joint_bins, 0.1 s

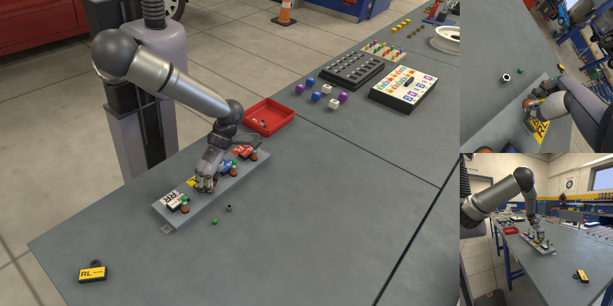R joints 129 25 39 113 95 83 -30, 452 -158 889, 0 0 -100, 18 -98 0, 12, tips 12 25 105, 20 50 106, 5 50 106, -8 34 55. Torso joints 715. Base. Camera 852 -548 1524, -49 55 -68, 72 69 4

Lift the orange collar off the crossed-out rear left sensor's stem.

129 128 128 128 128 128 128 0 128 128 128 128 128 128 128 128 128 128 128 128 128 128 128 128
